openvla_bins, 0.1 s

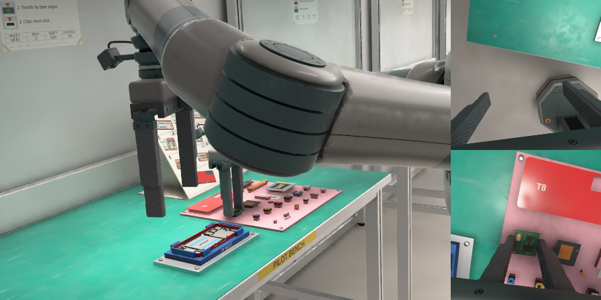R 21 148 1448, 7 97 22, 51 -22 83, 41. L -73 60 815, 8 97 21, 26 -23 94, 128. Camera 476, -7 -97 -22

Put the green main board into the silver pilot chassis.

127 121 126 128 128 128 74 128 128 128 128 128 128 255
